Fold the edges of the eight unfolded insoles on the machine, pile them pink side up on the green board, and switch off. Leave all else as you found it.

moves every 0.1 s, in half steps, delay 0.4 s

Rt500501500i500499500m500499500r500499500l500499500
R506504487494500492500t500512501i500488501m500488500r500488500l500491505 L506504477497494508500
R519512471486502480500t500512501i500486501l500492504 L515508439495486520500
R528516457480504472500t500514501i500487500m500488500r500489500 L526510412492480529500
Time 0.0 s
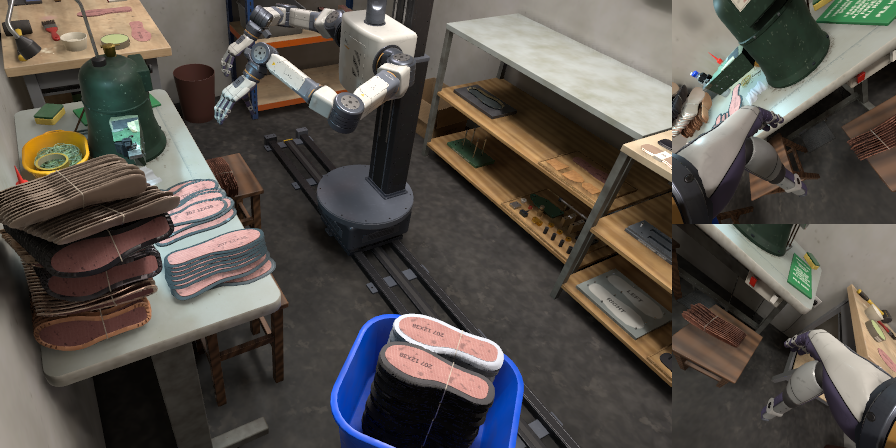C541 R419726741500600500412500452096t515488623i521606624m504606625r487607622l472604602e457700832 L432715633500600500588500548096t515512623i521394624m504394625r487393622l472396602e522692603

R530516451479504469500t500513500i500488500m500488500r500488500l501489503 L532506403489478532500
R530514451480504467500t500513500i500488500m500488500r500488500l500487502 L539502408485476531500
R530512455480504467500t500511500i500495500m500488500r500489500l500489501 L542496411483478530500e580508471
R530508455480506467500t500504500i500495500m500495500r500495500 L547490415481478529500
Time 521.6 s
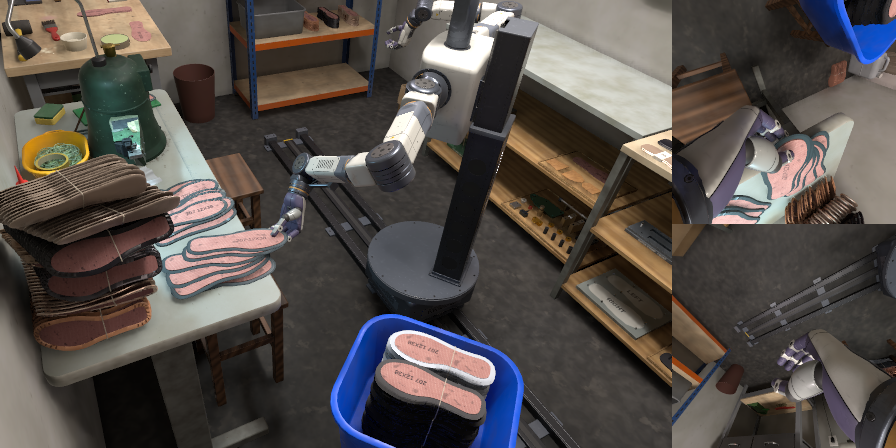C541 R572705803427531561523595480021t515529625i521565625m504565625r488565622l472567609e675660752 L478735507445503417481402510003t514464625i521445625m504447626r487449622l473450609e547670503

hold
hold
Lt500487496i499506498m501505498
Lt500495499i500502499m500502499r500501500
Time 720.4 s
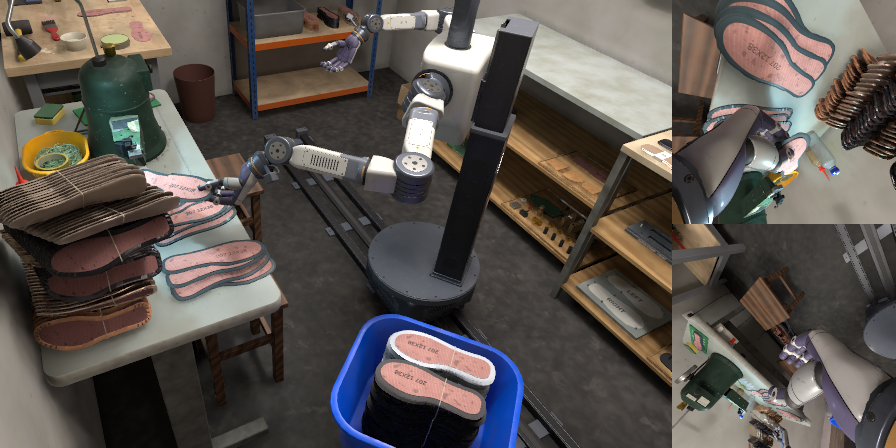C541 R504697721423499437490599510047t515516625i521578625m504578625r487578622l472580609e623673769 L432698504401499490500401511000t515461625i521446626m504447624r487451622l472449609e558675499

hold
L499500502t500487495r501504498
L499502502
hold
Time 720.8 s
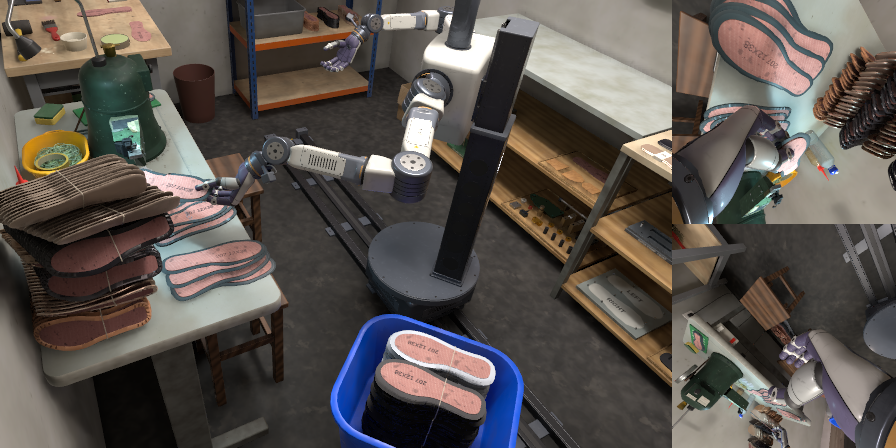C541 R504697721423499437490599510047t515516625i521578625m504578625r487578622l472580609e623673769 L432697504401499490500401511000t515461625i521446626m504447624r487451622l472449609e558675499

hold
hold
hold
hold
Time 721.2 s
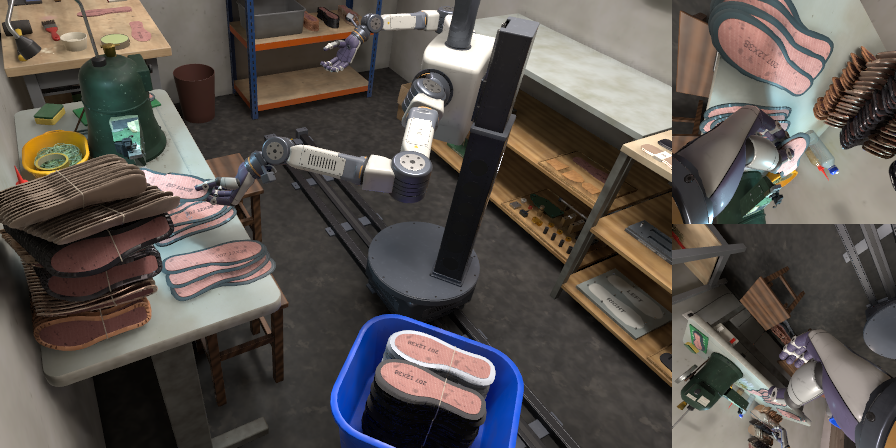C541 R504697721423499437490599510047t515516625i521578625m504578625r487578622l472580609e623673769 L432698505401499490500401511000t515461624i521446626m504447624r488451621l472449609e558675499

hold
hold
hold
hold
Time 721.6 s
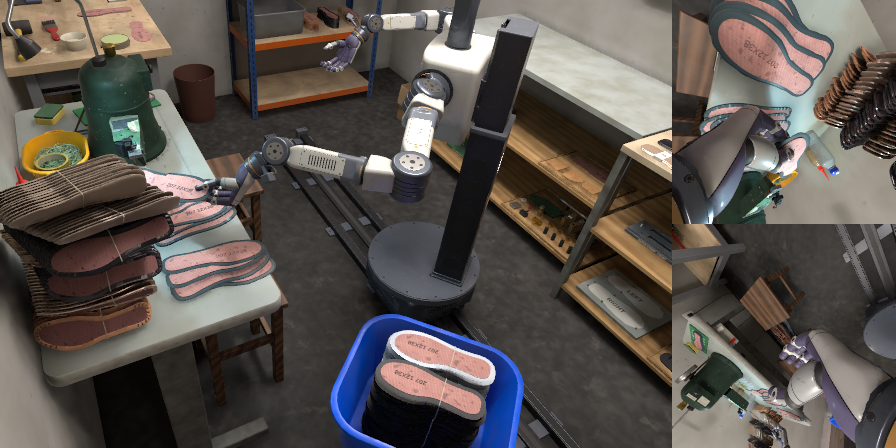C541 R504697721423499437490599510047t515516625i521578625m504578625r487578622l472580609e623673769 L432698505401499490500401511000t515461624i521446626m504447624r488451621l472449609e558675499

L496500501501500503500
L473500499499508510500
L448500499496514518500
L431502497494518523500
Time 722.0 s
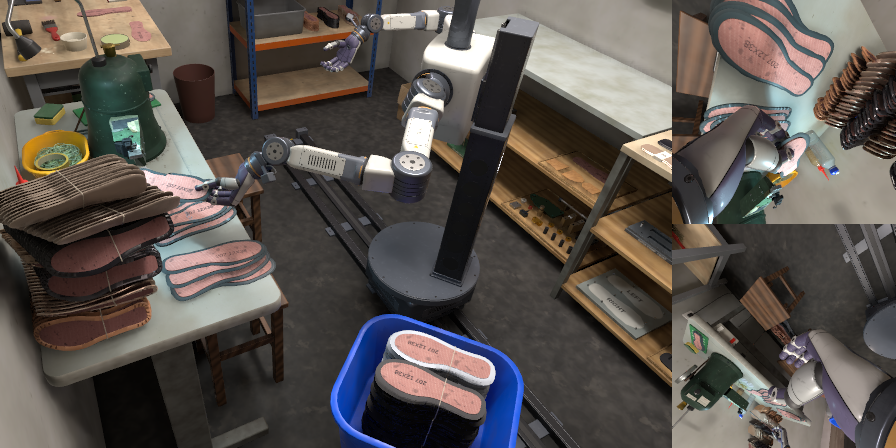C541 R504697721423499437490599510047t515516625i521578625m504578625r487578622l472580609e623673769 L432698505401499490500401511000t515461624i521446626m504447624r488451621l472449609e558675499

L432502500494518523500
L454502510495512515500
L480502521498506506500
L495506520
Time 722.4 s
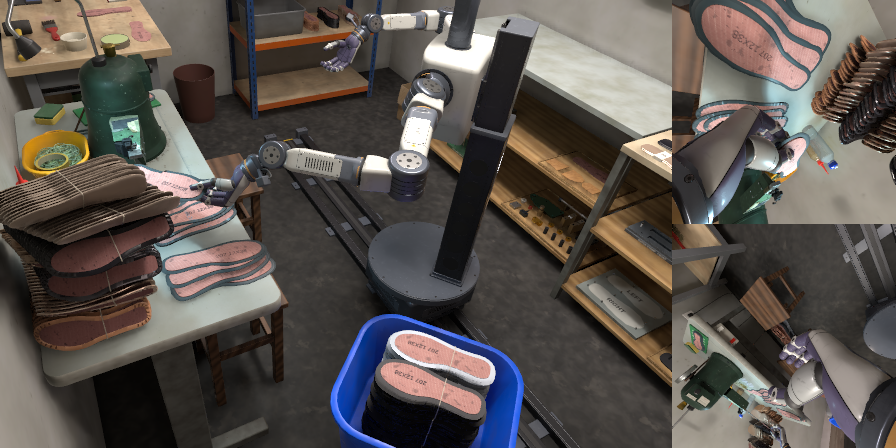C541 R504697721423499437490599510047t515516625i521578625m504578625r487578622l472580609e623673769 L427698505400493494507401512000t515461624i521446626m504447624r488451621l472449609e556674499

L500510513
L500510506
L499506508
L499502510
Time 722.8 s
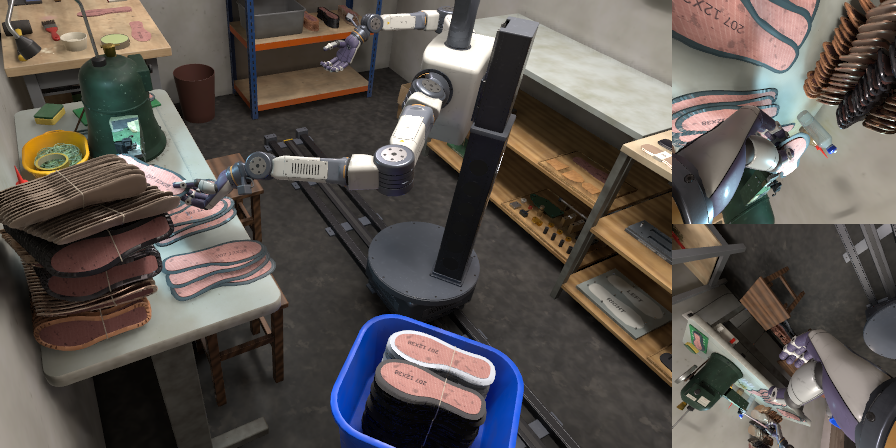C541 R504697721423499437490599510047t515516625i521578625m504578625r487578622l472580609e623673769 L417698507402482503518403514000t515461624i521446626m504447624r488451621l472449609e549672501

L498500512
L498500512
L498500512
L498500512
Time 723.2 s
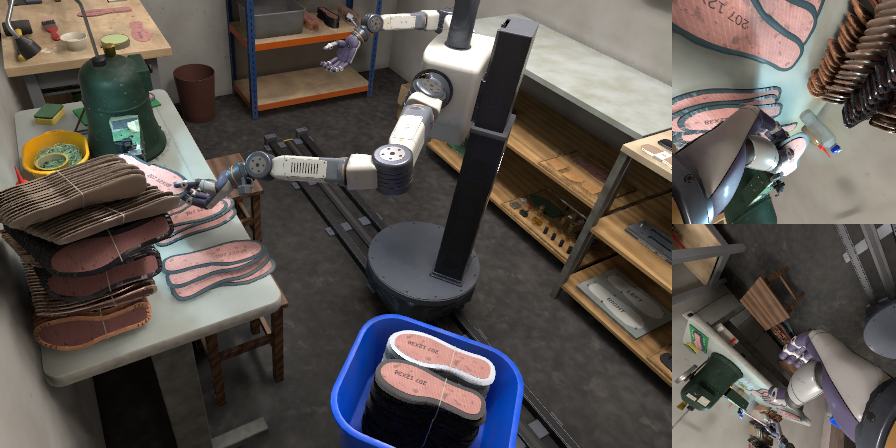C541 R504697721423499437490599510047t515516625i521578625m504578625r487578622l472580609e623673769 L417699509402482504518403514000t515461624i521446626m504447624r488451621l472449609e548672501

L498498512
L500500513500502500500
L503500510500504500500
L502502501500508500500
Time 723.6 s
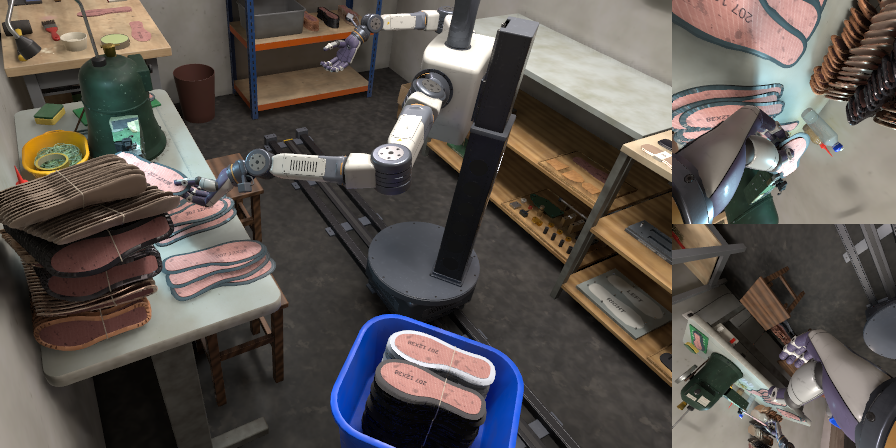C541 R504697721423499437490599510047t515516625i521578625m504578625r487578622l472580609e623673769 L417700511402482504518403514000t515461624i521446626m504447624r488451621l472449609e547672502

L502500488500510500500
L498500482500510500500
L495500483500510500500
L495500485500510500500
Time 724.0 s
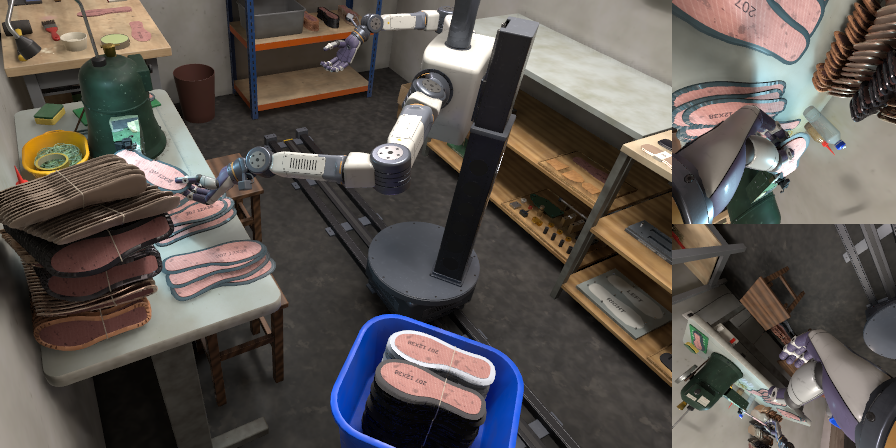C541 R504697721423499437490599510047t515516625i521578625m504578625r487578622l472580609e623673769 L417699513402482505518403514000t515462624i521446626m504447624r488452621l472449609e547671502

L494500487500510500500
L494498487500508500500
L492500487500508500500
L493500489500508500500
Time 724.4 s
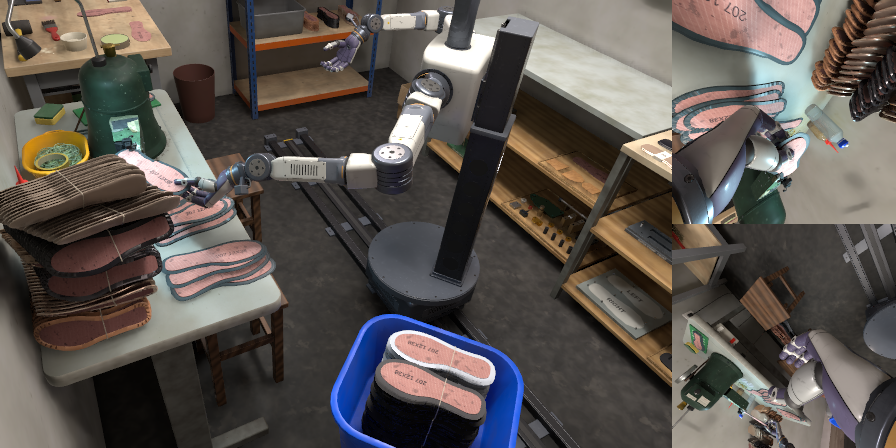C541 R504697721423499437490599510047t515516625i521578625m504578625r487578622l472580609e623673769 L417699511402482511519403513000t515462624i521446626m504447624r488452621l472449609e548671501

L493500489500508500500
L494500492500506500500
L494500492500506500500
L494500492500506500500
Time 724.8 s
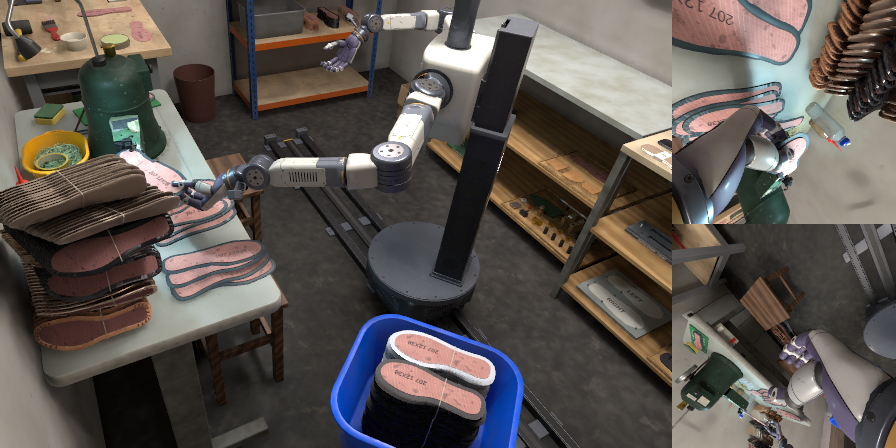C541 R504697721423499437490599510047t515516625i521578625m504578625r487578622l472580609e623673769 L415699509403482518520403511000t515462624i521446626m504447624r488452621l472449609e547670502

L493500491500506500500
L493500491500506500500
L493502491500508500500
L493500491500508500500
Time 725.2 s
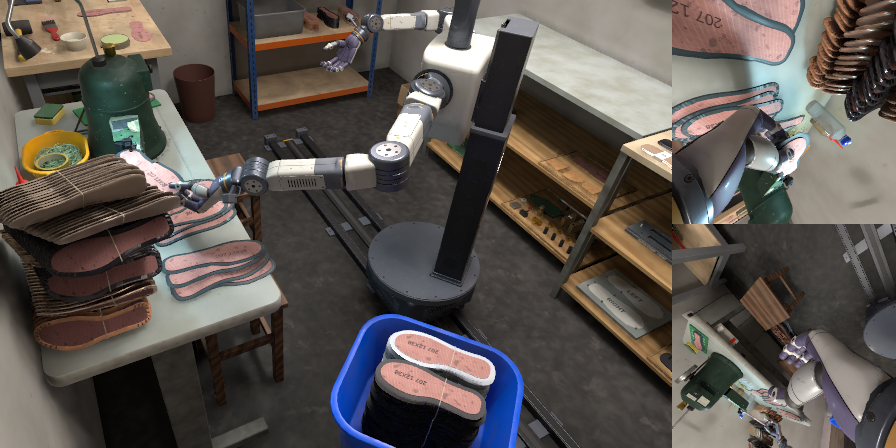C541 R504697721423499437490599510047t515516625i521578625m504578625r487578622l472580609e623673769 L414699507404482522520403510000t515462624i521446626m504447624r488452621l472449609e546670502

L493500491500508500500
L493500489500508500500
L493500489500510500500
L494500492500510500500
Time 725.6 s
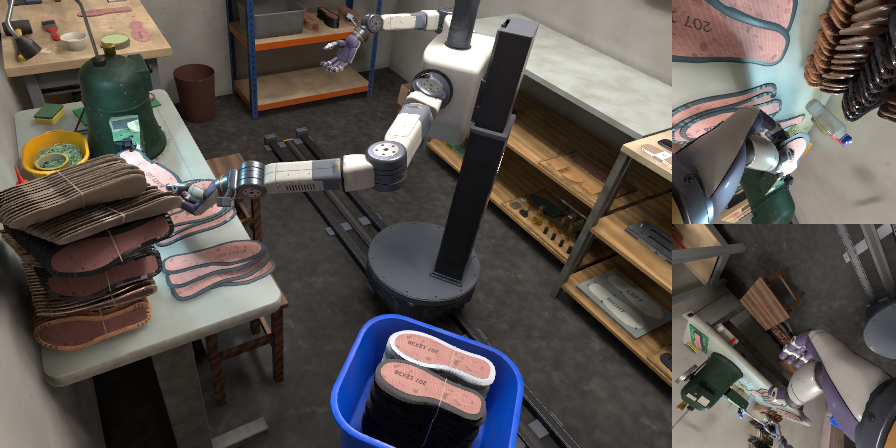C541 R504697721423499437490599510047t515516625i521578625m504578625r487578622l472580609e623673769 L413699505405482526521403509000t515462624i521446626m504447624r488452621l472449609e544670503

L498500493500510500500
L501500496500508500500
L505500498500506500500
L504500501500506500500
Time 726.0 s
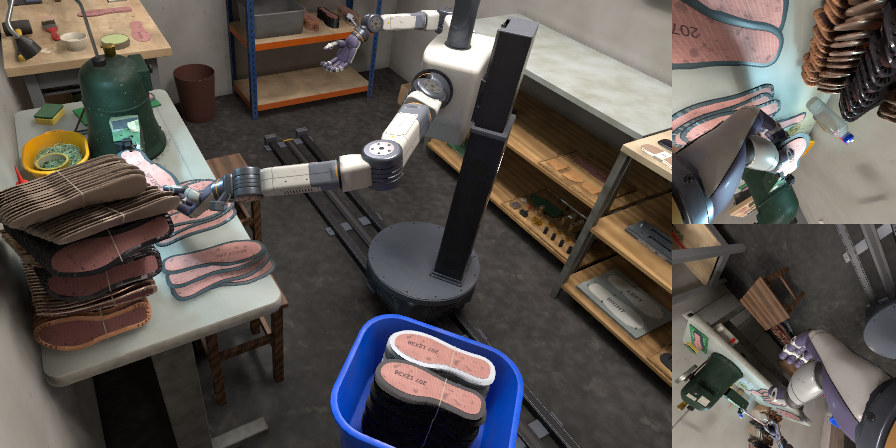C541 R504697721423499437490599510047t515516625i521578625m504578625r487578622l472580609e623673769 L411699504407483533521403508000t515462624i521446626m504447624r488452621l472449609e541670504

L504500501501506503500
L504500501500506500500
L504500501500504500500
L500500500500504500500
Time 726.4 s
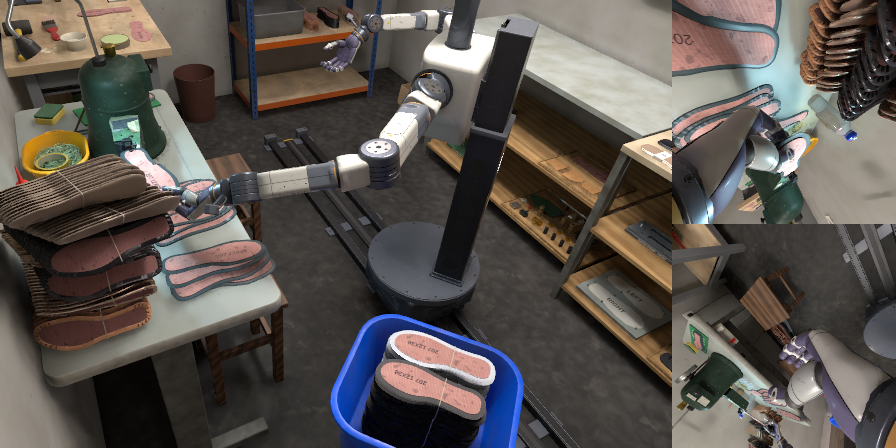C541 R504697721423499437490599510047t515516625i521578625m504578625r487578622l472580609e623673769 L411699503409483537521403507000t515462624i521446626m504447624r488451621l472449609e541670504

L494500498500506500500
L491500495500508500500
L489500494500508500500
L488502492500510500500
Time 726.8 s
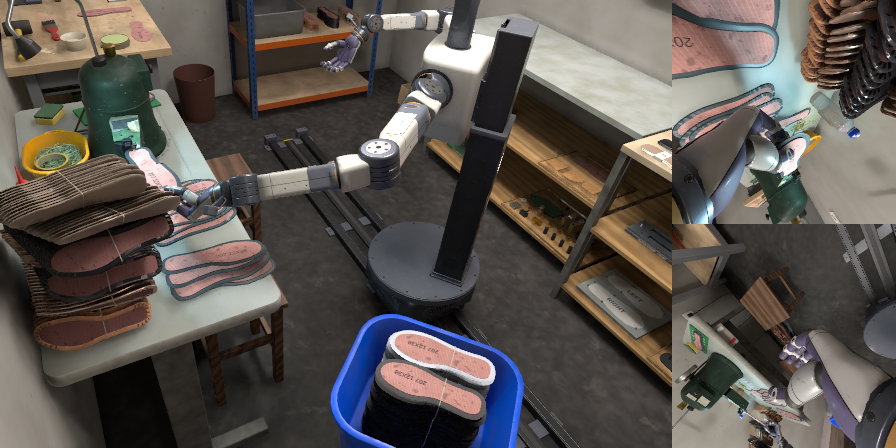C541 R504697721423499437490599510047t515516625i521578625m504578625r487578622l472580609e623673769 L412699503410482541522403506000t515462624i521446626m504447624r488452621l472449609e541670504

L484500490500510500500t499488496i499509497r500502499
L482500490500510500500
L482498490500510500500
L482500490500510500500
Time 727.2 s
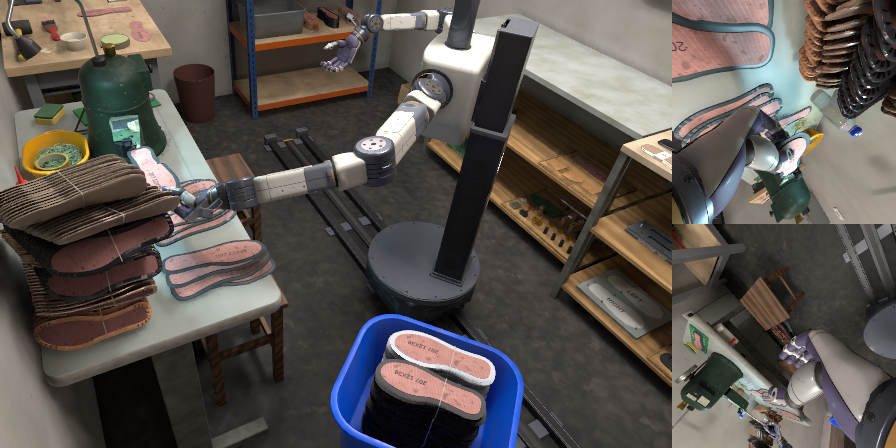C541 R504697721423499437490599510047t515516625i521578625m504578625r487578622l472580609e623673769 L411700503413482546522403505000t515462624i521446626m504447624r488452621l472449609e536668507

L484500492500510500500
L491500497
hold
hold
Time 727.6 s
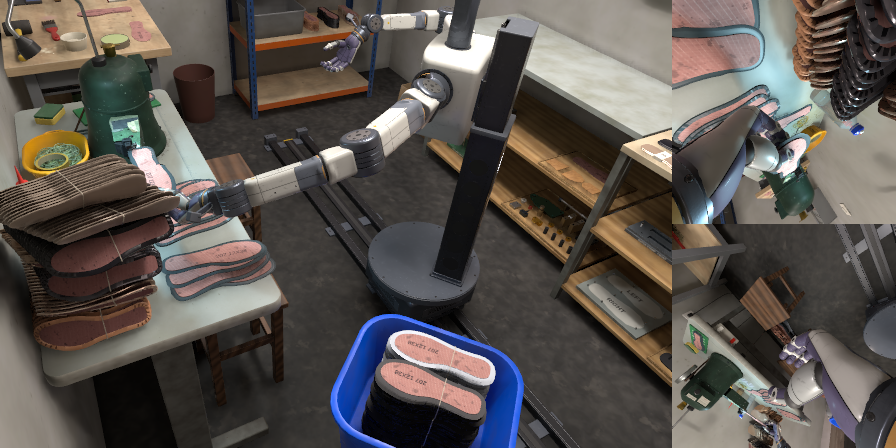C541 R504697721423499437490599510047t515516625i521578625m504578625r487578622l472580609e623673769 L408699501416482551522403503000t515462625i521447626m504448624r487451621l472449609e529666511

hold
hold
hold
hold
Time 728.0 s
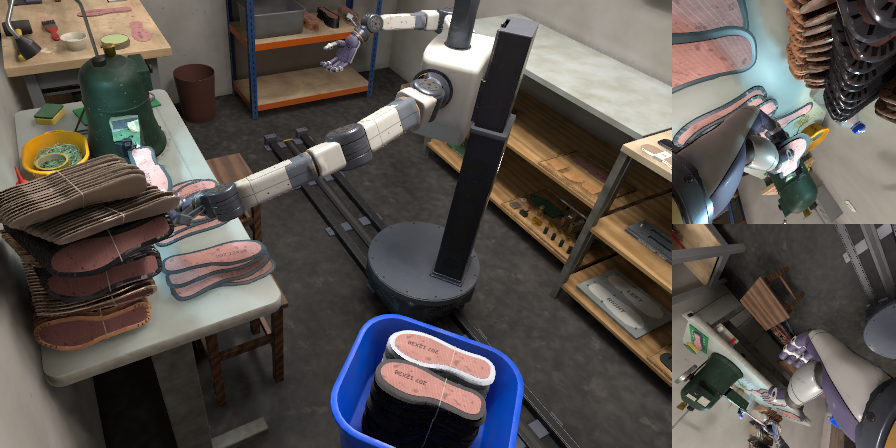C541 R504697721423499437490599510047t515516625i521578625m504578625r487578622l472580609e623673769 L406699500418482555523403502000t515462625i521447626m504448624r487452621l472449609e522667516

L501500498
hold
hold
hold
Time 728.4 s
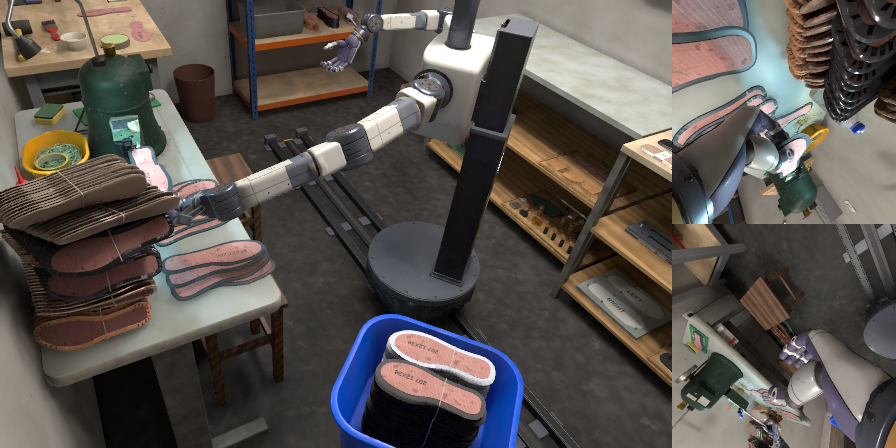C541 R504697721423499437490599510047t515516625i521578625m504578625r487578622l472580609e623673769 L406699500418482555523403502000t515462625i521447626m504448624r487452621l472449609e522667515

hold
L517498489
L534496480
R501500498 L552492473
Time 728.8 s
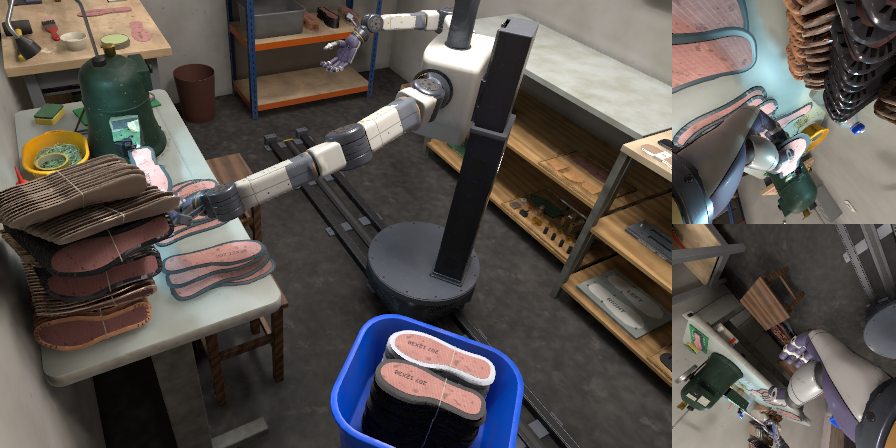C541 R504697721423499437490599510047t515516625i521578625m504578625r487578622l472580609e623673769 L406699500418482555523403502000t515462625i521447626m504448624r487452621l472449609e522667516

R499500497 L560488479499502502500
L569482490
L574480507500504500500
L574482536500508500500e598532462
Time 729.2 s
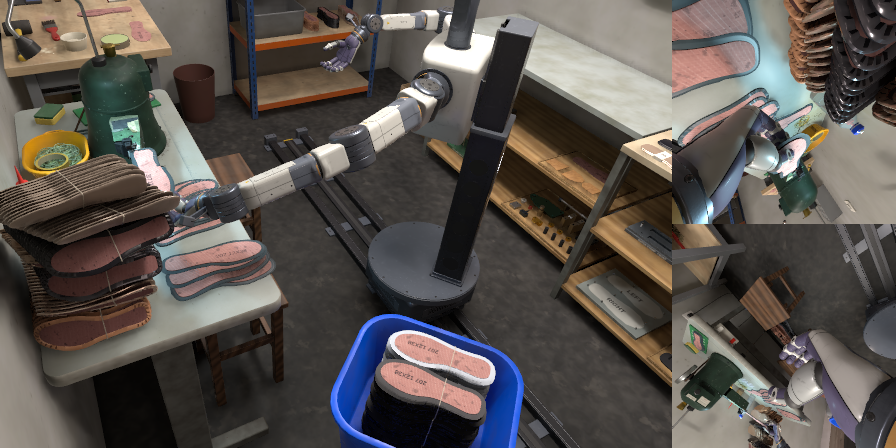C541 R504697721423499437490599510047t515516625i521578625m504578625r487578622l472580609e623673769 L409699498418483555522403502000t515462625i521447626m504448624r487451621l472449609e526667513

L569488569500512500500e590520472
R498500499 L561494599500516500500
L556498619500520500500
L553502627500522500500
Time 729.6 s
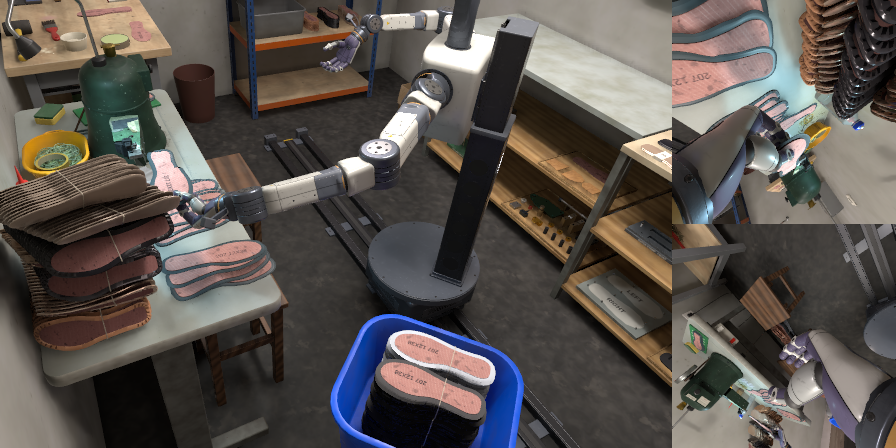C541 R503697720423499437490599510047t515516625i521578625m504578625r487578622l472580609e623673769 L424696497419482556523403502000t515462625i521447626m504448624r487451621l472449609e548673501

L553502628502522501500
R498500499 L550502630502522501500e531502496
L548502631500522500500e520504498
L544502628500522500500
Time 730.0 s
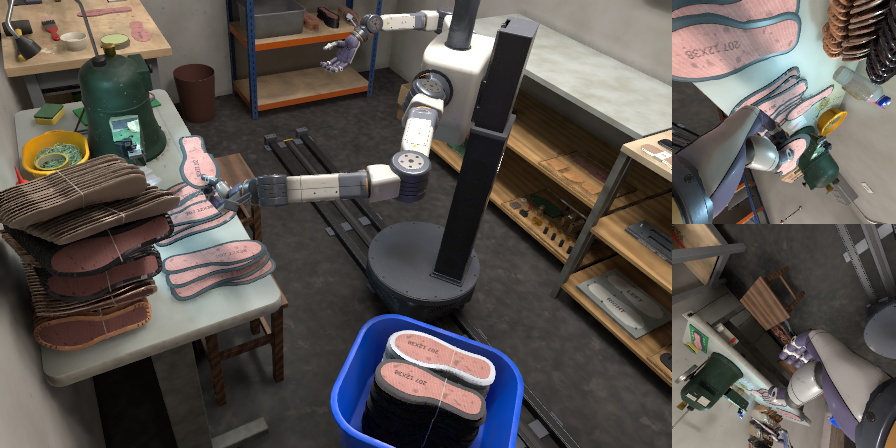C541 R503697720423499437490599510047t515516625i521578625m504578625r487578622l472580609e623674769 L435695514424482563523403500000t515462625i521447626m504448624r487451621l472449609e559674499

L544502630500522500500
R498500499 L543504632500522500500
L539502632500522500500
L535502631500522500500e465492505
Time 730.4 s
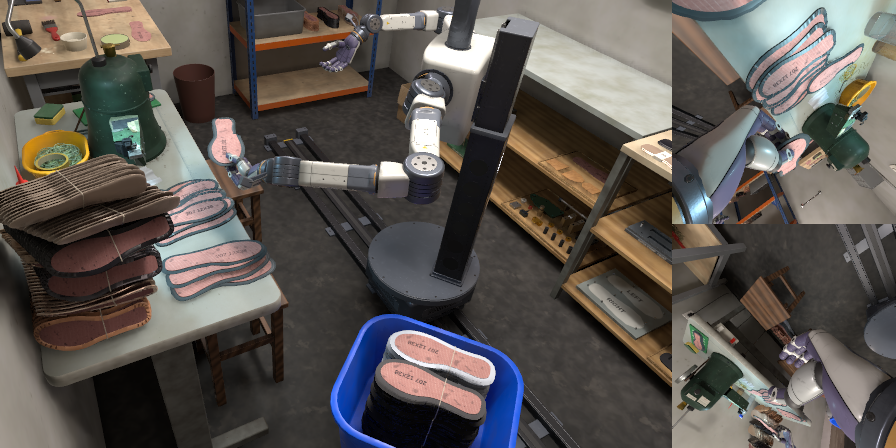C541 R503697720423499437490599510047t515516625i521578625m504578625r487578622l472580609e622673769 L447695543435482574523403496000t515462625i521447626m504448624r487451621l472449609e566674498

L534502635500522500500
L531502636500522500500
R498500499 L528502633500522500500
L525502636500524500500
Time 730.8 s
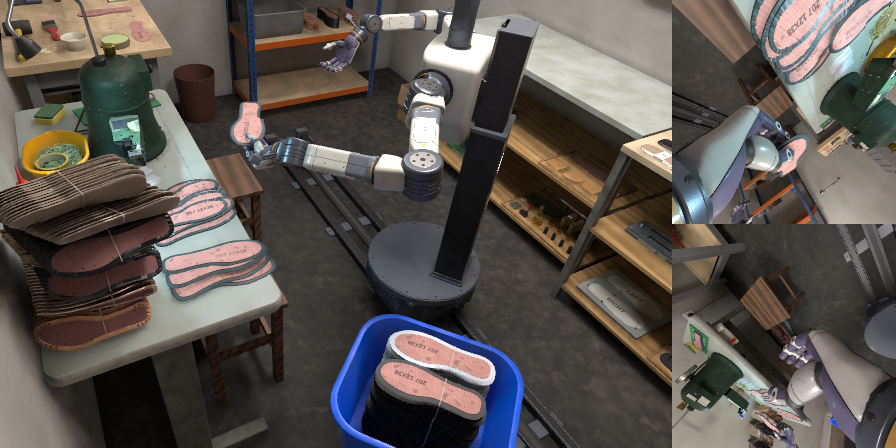C541 R503697720423499437490599510047t515516625i521578625m504578625r487578622l472580609e622673769 L454695566445482582522403494000t515462625i521447626m504448624r487451621l472449609e564672498

R498500499 L523502635500524500500
L518502636500522500500
L516502637500522500500
R500500500 L511502637500522500500e392496562
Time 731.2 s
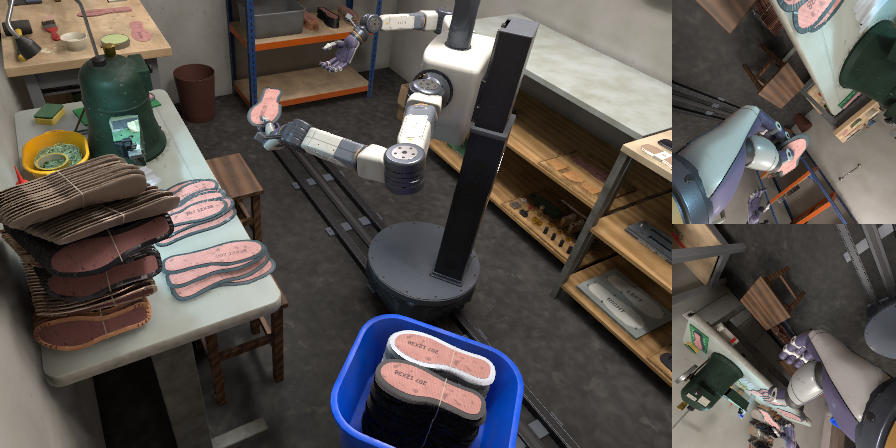C541 R503697720423499437490599510047t515516625i521578625m504578625r487578622l472580609e622674769 L462696597460482590521403490000t515462625i521447626m504448624r487451621l472449609e549668501

R498500499 L510502637500524500500e391494574
L504502639500524500500e391492587
L501504638500522500500e401496597
R500500500 L496502638500522500500t500487495i499509496m500500501e406500607
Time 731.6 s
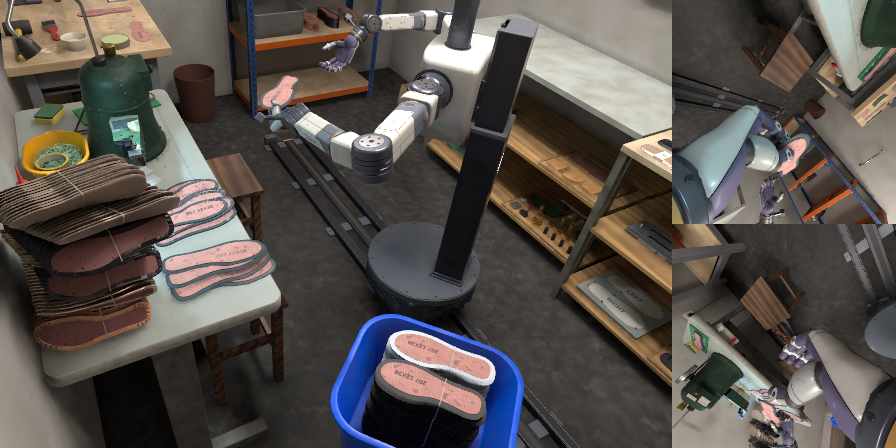C541 R502697720423499437490599510047t515516625i521578625m504578625r487578622l472580609e622674769 L466696621473482594520403487000t515462625i521447626m504448624r487451621l472449609e533668508

R498500499499498502500 L496500628500522500500
L496500585
L498502535
L499500502500500500500
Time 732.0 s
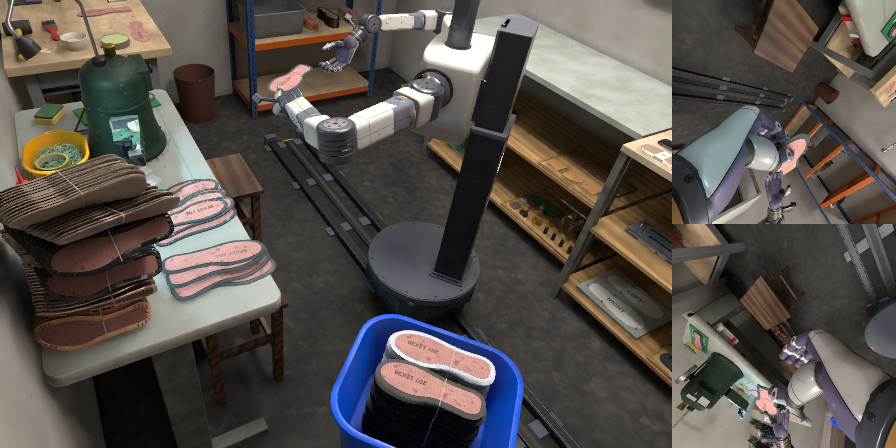C541 R502697720423499437490599510047t515516625i521578625m504578625r487578622l472580609e621673769 L468697649489482598517403484000t515462625i521447626m504448624r487451621l472449609e512667525

hold
L499500497
hold
Lt500487496i499508497m500501499
